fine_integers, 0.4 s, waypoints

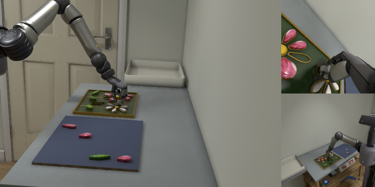R 372 -456 38, -1 0 -100, 20 -98 0, 8, tips 13 25 104, 13 54 105, 5 37 53, -8 36 47. Base. Camera -894 -1115 520, 87 38 -30, 42 -91 5
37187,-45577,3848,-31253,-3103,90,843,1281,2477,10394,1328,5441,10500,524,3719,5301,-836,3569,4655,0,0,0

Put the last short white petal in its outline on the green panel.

37366,-45474,2955,-31231,-3290,56,0,1376,3531,10104,1456,4532,10241,525,3726,5301,-833,3527,4686,-1,3,4
